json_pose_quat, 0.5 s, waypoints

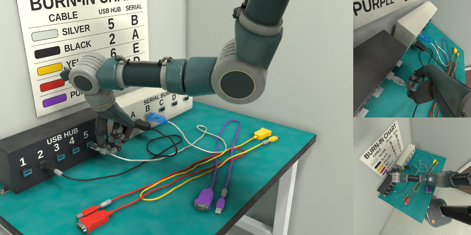R 394 -469 55, 22 16 -96, -63 -73 -27, 9, tips 14 34 124, 24 58 125, 5 58 125, -10 43 56, -22 42 51. Base. Camera 260 335 486, -5 -92 -40, -100 5 0
{"arm": {"position": [0.394, -0.469, 0.055], "rotation": [0.116, -0.927, 0.349, -0.076], "gripper": 0.009, "thumb": [0.014, 0.034, 0.124], "index": [0.024, 0.058, 0.125], "middle": [0.005, 0.058, 0.125], "ring": [-0.010, 0.043, 0.056], "little": [-0.022, 0.042, 0.051]}, "base": [0.000, 0.000, 0.000]}

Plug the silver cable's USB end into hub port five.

{"arm": {"position": [0.403, -0.475, 0.059], "rotation": [0.119, -0.925, 0.354, -0.070], "gripper": 0.000, "thumb": [0.019, 0.063, 0.111], "index": [0.022, 0.044, 0.119], "middle": [0.006, 0.043, 0.117], "ring": [-0.011, 0.042, 0.056]}}
